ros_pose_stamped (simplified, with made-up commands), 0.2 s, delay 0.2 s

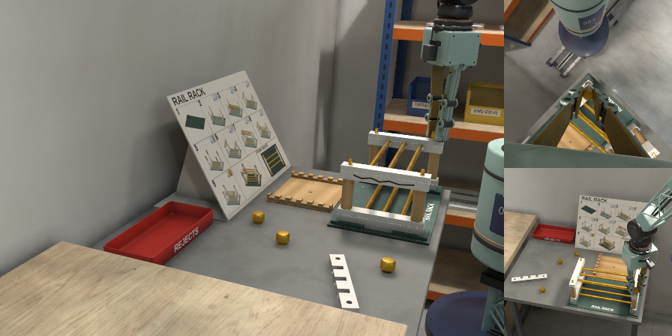R 395 -139 969, 0 0 -100, 54 84 0, 26. Base. Camera 1700 452 1316, -69 -65 -32, -69 72 3
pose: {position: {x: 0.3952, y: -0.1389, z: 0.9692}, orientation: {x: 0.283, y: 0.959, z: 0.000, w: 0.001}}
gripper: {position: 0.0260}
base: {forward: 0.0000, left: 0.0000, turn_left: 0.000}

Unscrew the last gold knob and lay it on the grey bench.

pose: {position: {x: 0.3951, y: -0.1390, z: 0.9692}, orientation: {x: -0.051, y: 0.999, z: 0.001, w: 0.001}}
gripper: {position: 0.0152}
base: {forward: 0.0000, left: 0.0002, turn_left: 0.000}
